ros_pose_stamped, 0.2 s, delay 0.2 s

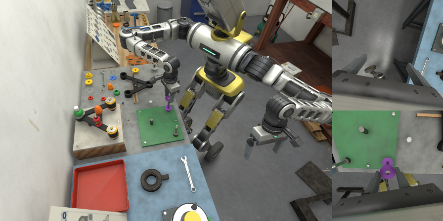R 304 -55 117, 0 -1 -100, -27 -96 1, 41. L 303 434 208, 13 22 -97, 87 -50 0, 110. Base. Camera 793 411 836, -45 -44 -78, -73 68 3
right_pose: {position: {x: 0.3038, y: -0.0546, z: 0.1167}, orientation: {x: 0.991, y: -0.134, z: -0.002, w: 0.003}}
right_gripper: {position: 0.0411}
left_pose: {position: {x: 0.3028, y: 0.4340, z: 0.2082}, orientation: {x: -0.859, y: -0.495, z: -0.112, w: 0.065}}
left_gripper: {position: 0.1100}
base: {forward: 0.0000, left: 0.0000, turn_left: 0.000}

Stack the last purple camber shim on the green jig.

right_pose: {position: {x: 0.3044, y: -0.0541, z: 0.1098}, orientation: {x: 0.991, y: -0.133, z: -0.002, w: 0.003}}
right_gripper: {position: 0.0311}
left_pose: {position: {x: 0.3028, y: 0.4340, z: 0.2080}, orientation: {x: -0.859, y: -0.496, z: -0.112, w: 0.065}}
base: {forward: -0.0002, left: 0.0000, turn_left: 0.000}
